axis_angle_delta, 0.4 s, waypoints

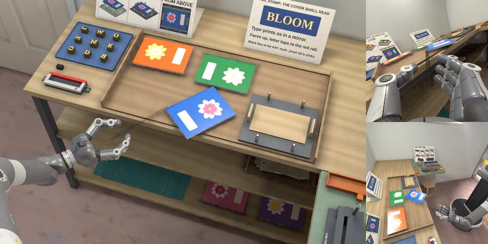R 749 155 15, 77 -64 3, -58 -72 -38, 43, tips 0 -34 176, 30 32 178, 0 32 178, -30 31 178. Base. Camera -32 -344 1303, 56 19 -81, 32 -95 -1

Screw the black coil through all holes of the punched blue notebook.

position: 0.0 0.0 -0.2; rotation: -0.77 0.63 -0.04 41.7; thumb: 0.0 0.0 0.0; index: 0.0 0.0 0.0; middle: 0.0 0.0 0.0; ring: 0.0 0.0 0.0
base: 0.0 0.0 0.0
